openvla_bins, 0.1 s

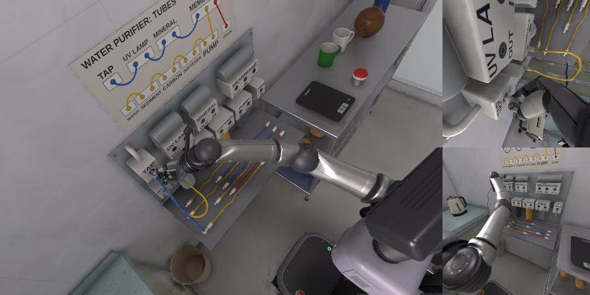R -200 79 743, -99 14 2, 10 57 81, 0, tips 10 35 102, 12 55 106, 6 38 53, -9 36 47. Base. Camera 1786, -15 -51 -85

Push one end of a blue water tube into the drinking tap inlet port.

128 128 128 128 128 128 0 128 128 128 128 128 128 128 128 128 128 128 128 128 128 128
